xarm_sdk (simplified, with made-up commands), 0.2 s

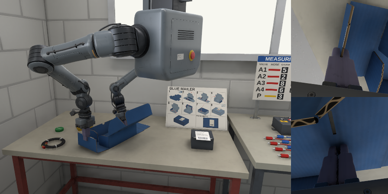R 402 -134 19, -34 -3 -94, 8 -100 0, 7. L 393 194 76, 0 1 -100, 5 -100 -1, 2. Base. Camera -551 823 599, 62 -74 -26, -77 -64 0
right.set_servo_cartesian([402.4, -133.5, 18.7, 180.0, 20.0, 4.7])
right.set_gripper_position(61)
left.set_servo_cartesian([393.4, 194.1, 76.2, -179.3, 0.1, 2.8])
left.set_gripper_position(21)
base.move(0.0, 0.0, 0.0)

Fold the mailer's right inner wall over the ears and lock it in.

right.set_servo_cartesian([393.8, -135.0, 2.7, 180.0, 20.0, 4.8])
right.set_gripper_position(52)
left.set_servo_cartesian([393.2, 175.2, 106.6, -180.2, -0.2, 2.3])
left.set_gripper_position(3)
base.move(0.0, -0.1, 0.0)
